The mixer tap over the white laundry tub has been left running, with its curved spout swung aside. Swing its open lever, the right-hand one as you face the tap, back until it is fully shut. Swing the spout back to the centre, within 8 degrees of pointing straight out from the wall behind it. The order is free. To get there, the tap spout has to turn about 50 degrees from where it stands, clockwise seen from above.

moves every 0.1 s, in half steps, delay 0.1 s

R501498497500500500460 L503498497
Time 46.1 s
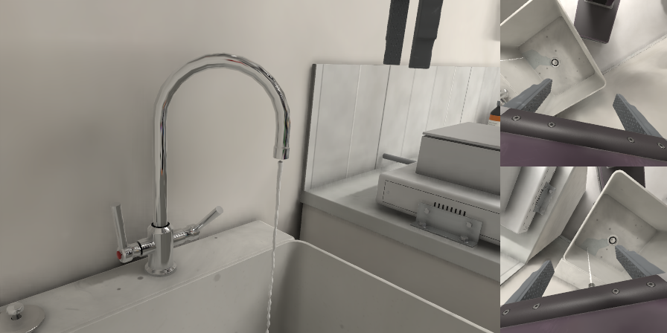C517 R556505401500600500495500400110e594407359 L531490296500600500495500400110e583408261

R493506503506502504460
R477520512513508510460
R464532519519512516460
R455540523523514519460
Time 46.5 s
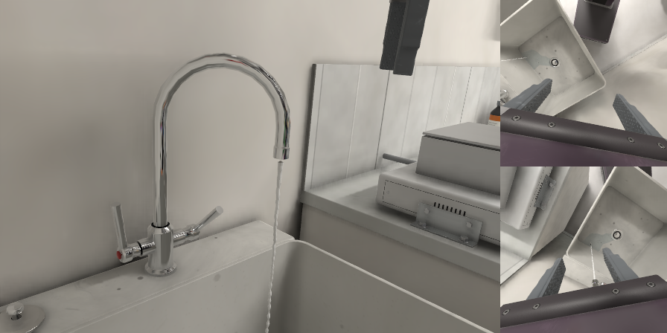C517 R551510404494600508490507401038e593408359 L531490296500600500495500400110e583408260

R448546526524514523462
R444548527524514527500
R441548526522512532500
R441548524519510536500
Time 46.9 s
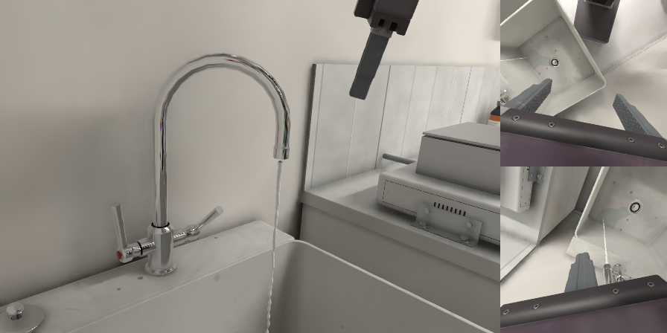C517 R539520410478594525477520405000e587411362 L531490296500600500495500400110e583408261

R441548520515510537500
R441546515509508539500
R442544513505506539500
R445542507501504540500
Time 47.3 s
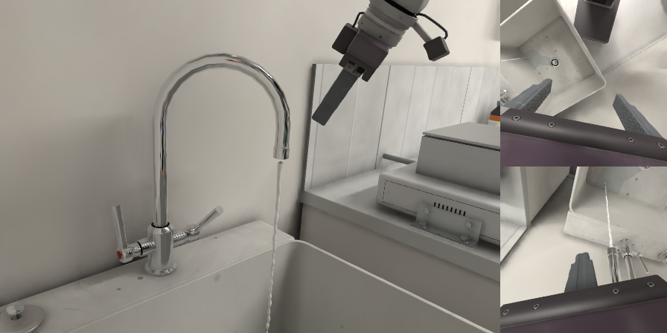C517 R526531414456583534466519408000e580420368 L531490296500600500495500400110e583408260

R450536505499502541500
R455528501499502539500
R462520498497500536500
R470514495495498530500
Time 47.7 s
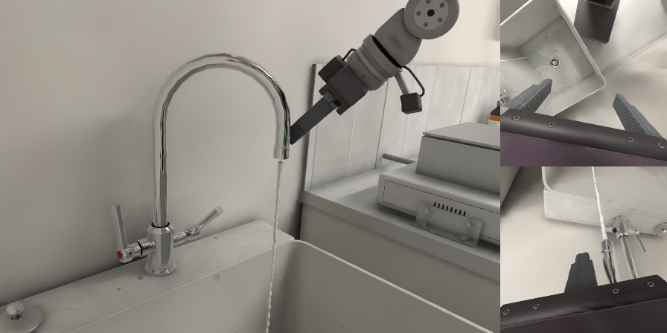C517 R515539415434568533461507408000e576431376 L531490296500600500495500400110e583408260

R481508495496498521500
hold
hold
R501496497501500502500
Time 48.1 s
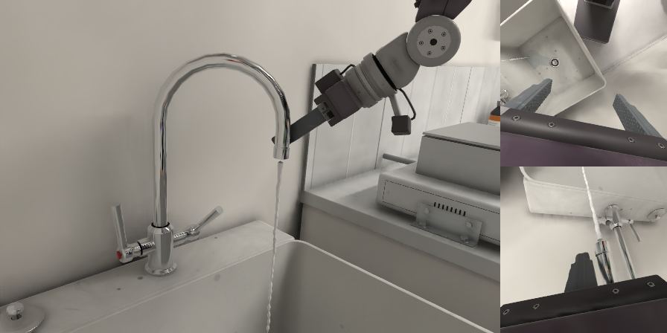C517 R513540415430564532461503408000e575436378 L531490296500600500495500400110e583408260

hold
hold
R503498492500502500500
R503498486497504503500
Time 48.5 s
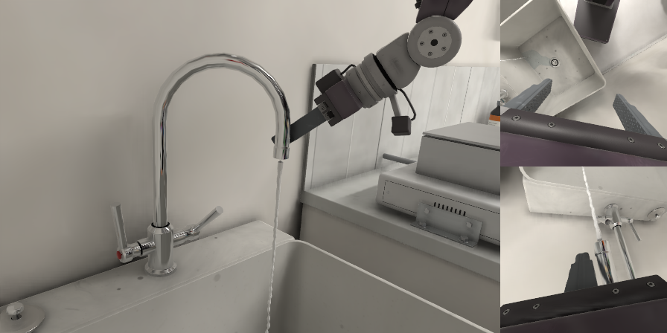C517 R513539414429563532460502408000e575436378 L531490296500600500495500400110e583408260

R503498471496504506500
R502500452495502504500
R498500436494498502500
R490500422494496500500
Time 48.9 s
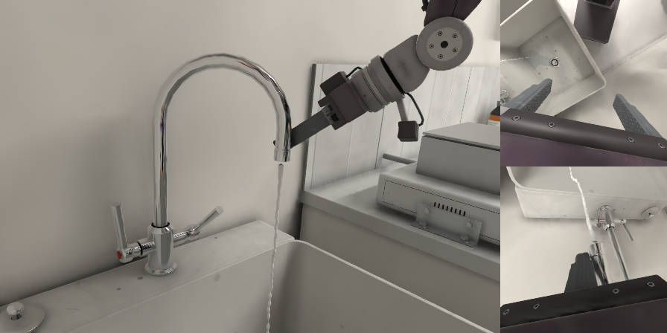C517 R513540405428562531459498409000e572435375 L531490296500600500495500400110e583408260

R481500415493496499500
R472500416495496498500
R463500420496494500500
R457498425
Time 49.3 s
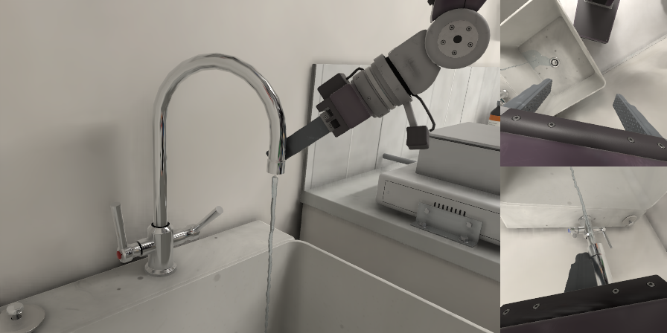C517 R507540388428564526462494408000e566434365 L531490296500600500495500400110e583408261

R458498433499496503500
R462496444
R471496460500498504500
R481498475
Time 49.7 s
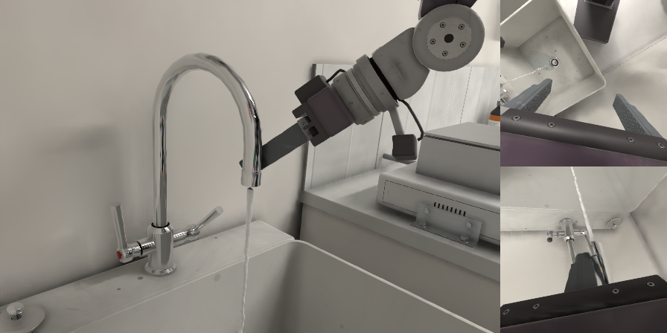C517 R498540376426563524463493407000e561434355 L531490296500600500495500400110e583408261

R491498489501500502500
R498498494
hold
hold
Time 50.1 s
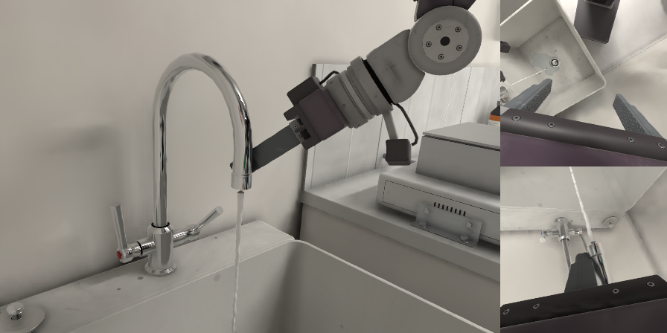C517 R497540375426562525463493407000e560435354 L531490296500600500495500400110e583408261

hold
hold
R503496497
R505494496
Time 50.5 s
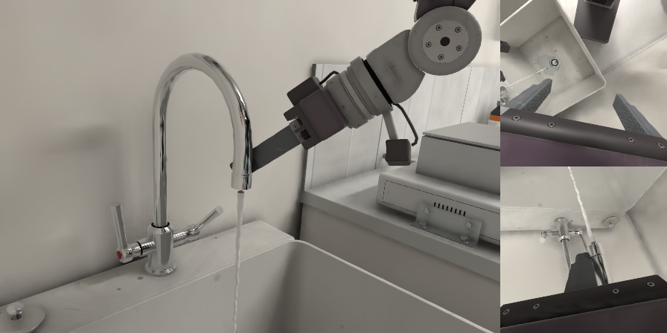C517 R497540375426562525463493407000e560435354 L531490296500600500495500400110e583408261

hold
hold
R503502501
R504522520499502498500
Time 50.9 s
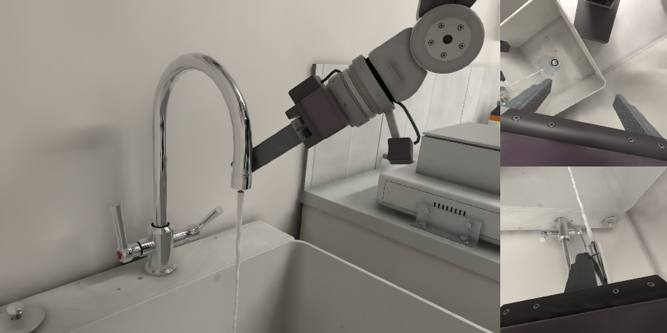C517 R498540375426562525463493407000e560435354 L531490296500600500495500400110e583408261

R505546539501504497500
R506564552503506497500
R503570561503506497500
R498574564504506498500
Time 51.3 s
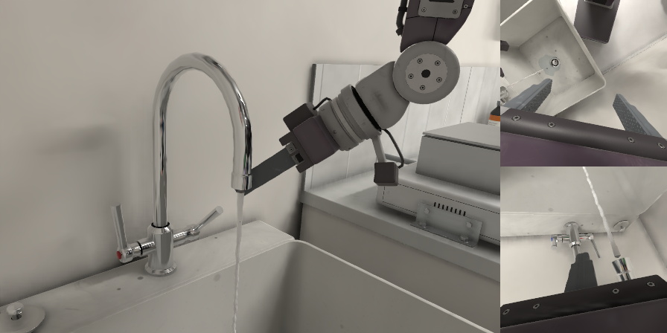C517 R498553386428564528460495409000e558447362 L531490296500600500495500400110e583408260

R490574560504506500500
R486570555504504500500
R484564550504504500500
R487552542504504500500
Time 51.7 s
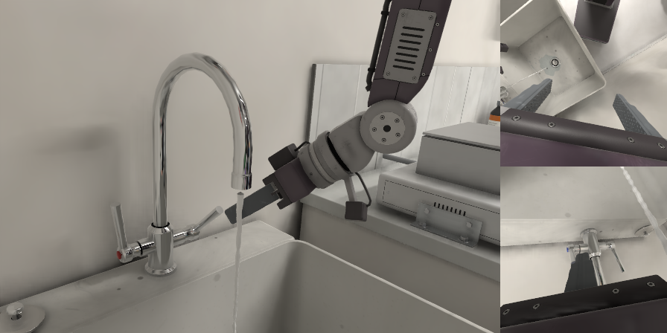C517 R495569399429563532457497410000e558464368 L531490296500600500495500400110e583408260

R488538533504504500500
R494520517
hold
hold
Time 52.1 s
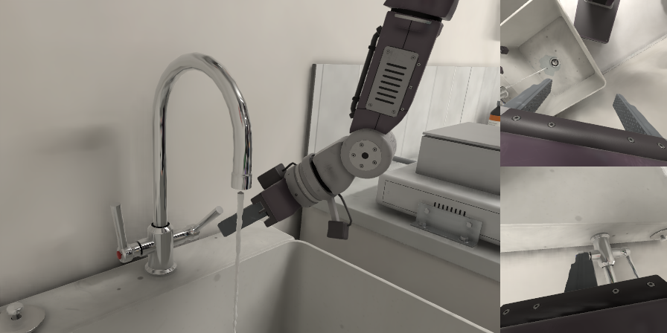C517 R493574404429562534456499410000e558471369 L531490296500600500495500400110e583408260

R501496497
hold
R498492501
R494486507501500502500
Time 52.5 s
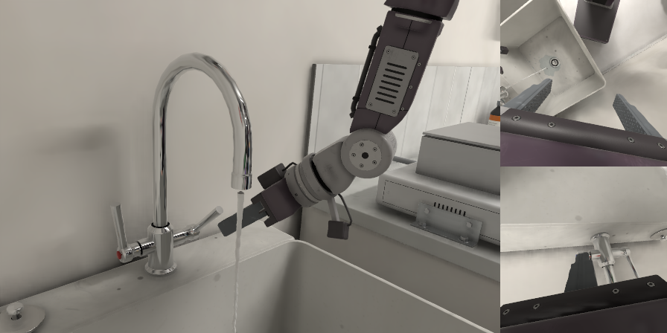C517 R492573404429562534456499410000e558471369 L531490296500600500495500400110e583408260

R486476514503500503500
R480470521503502503500
R474468526504502505500
R471470529505502507500
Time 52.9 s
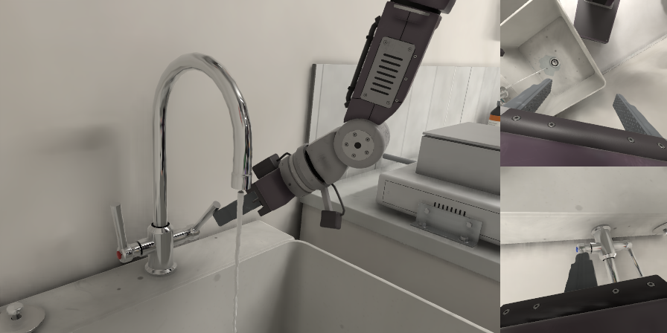C517 R489569408429560536455500411000e559469370 L531489296500600500495500400110e583408260

R474480526
R479486522502502504500
R486490514501502502500
R490494508500502500500
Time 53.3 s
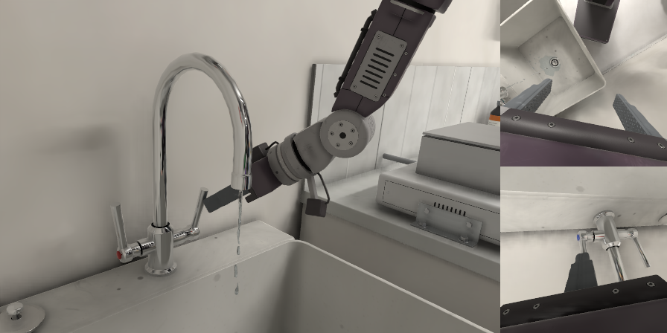C517 R485567412428559537454500411000e559470371 L531490296500600500495500400110e583408261

R492494507
R493496505500502500500
R493496505499502498500
hold
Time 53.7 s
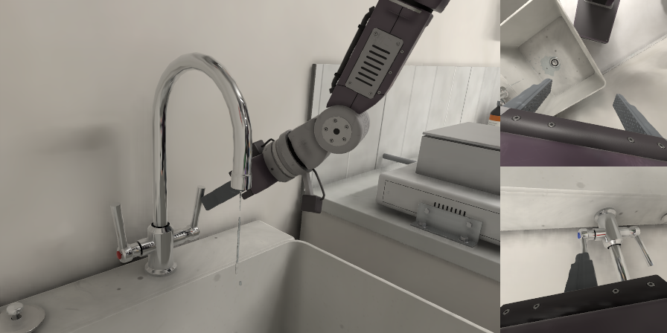C517 R484567413430561537453500412000e559470370 L531490296500600500495500400110e583408261

R495496504500500500500
R493496505500500500500
hold
R494496502499500498500
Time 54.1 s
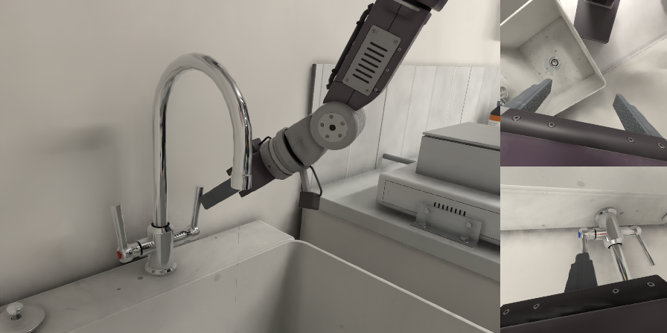C517 R484567413430562537453500412000e559470371 L531490296500600500495500400110e583408261

R495496504
R493496505
hold
hold
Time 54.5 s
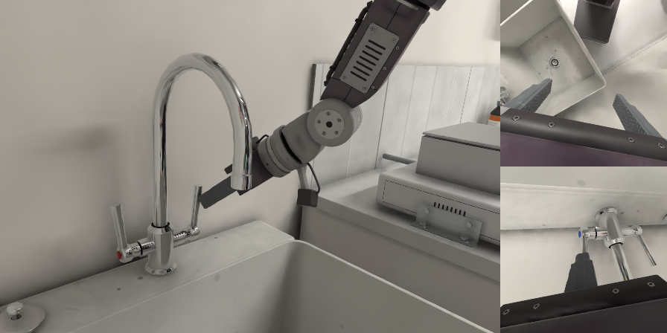C517 R483567414431563536453500412000e559470371 L531490296500600500495500400110e583408261

hold
hold
R495496504
R493496505
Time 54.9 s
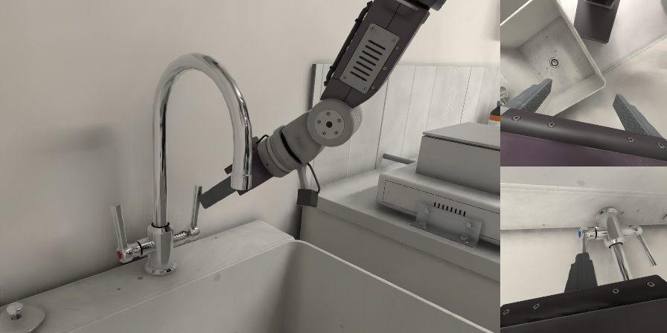C517 R483567414431563536453500412000e559470371 L532489296500600500495500400110e583408261

R491496506
hold
hold
R514486498499502498500 L498500501
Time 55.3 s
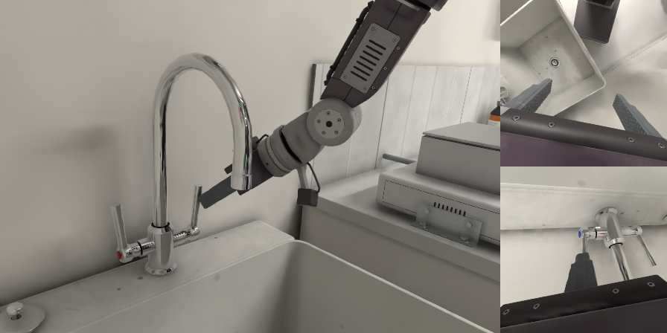C517 R483567414431563536453500411000e559470371 L532489295500600500495500400110e583408261

R539472491497502493540
R562466481495502489540
R569460478493502488540
R573458477493502488540
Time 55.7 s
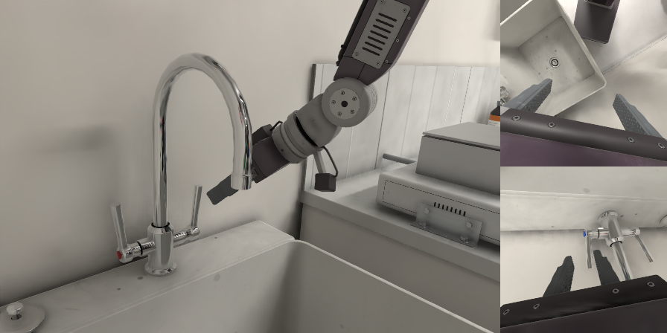C517 R494560412436568535452500412046e561456372 L531490296500600500495500400110e583408260

R571462478494502490540 L505498496
R559468480494502491534
R546474486497502493500
R529484491498502494500
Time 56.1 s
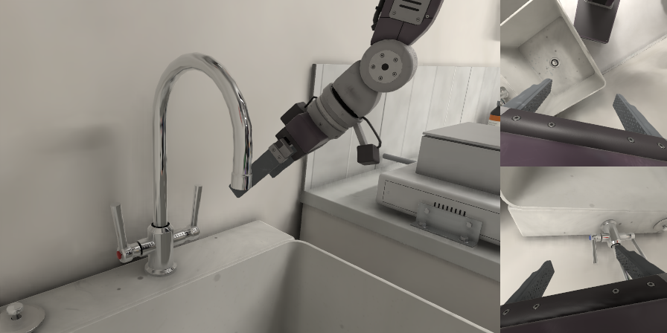C517 R506553408441573533451500413110e565443371 L531490296500600500495500400110e583408261

hold
hold
hold
hold
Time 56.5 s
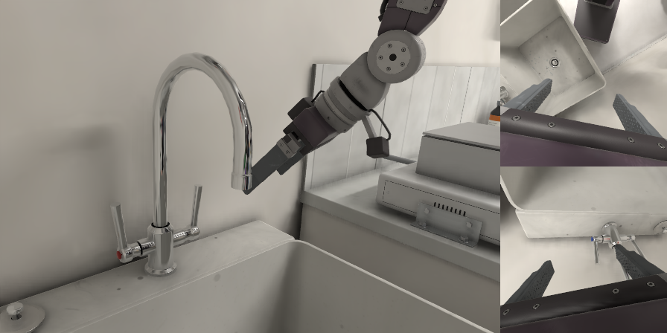C517 R507553407442574533450500413110e565442371 L531490296500600500495500400110e583408261

hold
hold
hold
hold
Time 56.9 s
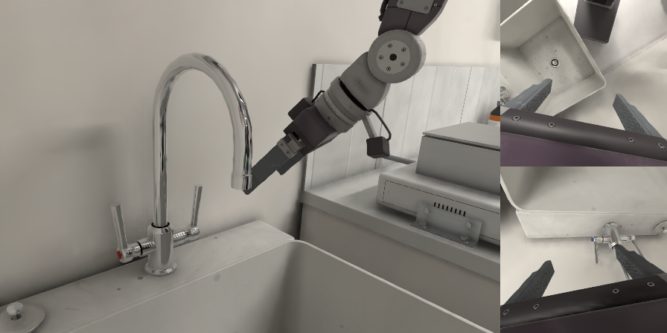C517 R507553407442574533450500413110e565442371 L531490296500600500495500400110e583408261

hold
hold
hold
hold
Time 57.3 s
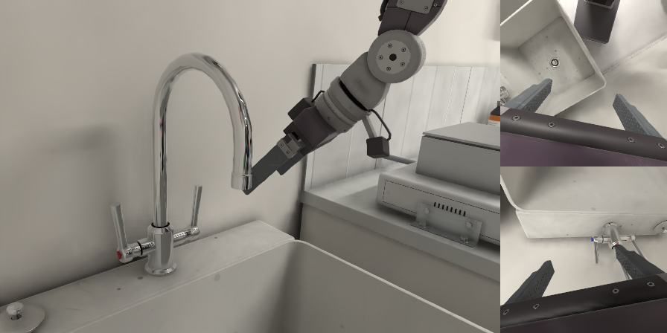C517 R507553407442574533450500413110e565442371 L531490296500600500495500400110e583408261

hold
hold
hold
hold
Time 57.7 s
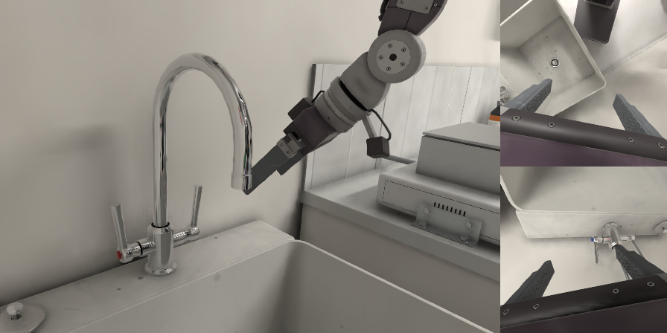C517 R507553407442574533450500413110e565442371 L531490296500600500495500400110e583408261

done
